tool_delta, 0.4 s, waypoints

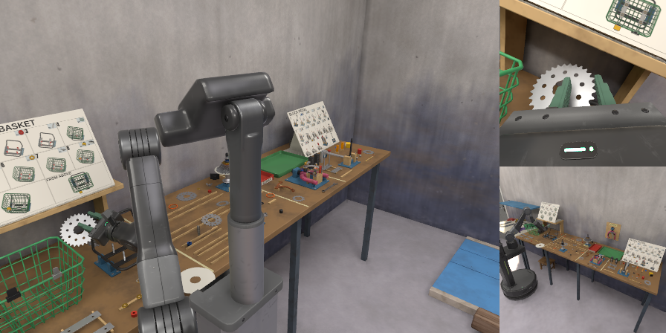R -567 646 1108, -88 -3 47, 43 -44 79, 38. Base. Camera 812, 0 38 93, 100 1 0

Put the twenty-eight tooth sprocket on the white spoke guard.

R476544349515489503491 B500500500
